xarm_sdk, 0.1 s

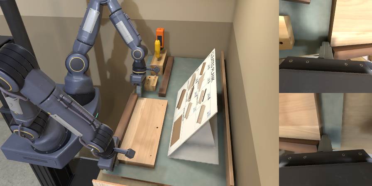R 359 -198 31, 1 29 -96, 0 -96 -29, 0. L 356 207 33, 0 -30 -95, 0 -95 30, 0. Base. Camera 617 -713 798, -21 76 -61, 97 23 -6
right.set_servo_cartesian([358.8, -198.4, 31.5, -162.9, -0.8, -0.2])
right.set_gripper_position(0)
left.set_servo_cartesian([356.5, 206.6, 32.9, 162.7, 0.0, -0.1])
left.set_gripper_position(0)
base.move(0.0, 0.0, 0.0)

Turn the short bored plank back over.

right.set_servo_cartesian([357.7, -206.8, 32.9, -161.9, 0.0, -0.4])
right.set_gripper_position(9)
left.set_servo_cartesian([356.4, 214.8, 32.3, 161.8, 0.1, -0.1])
left.set_gripper_position(3)
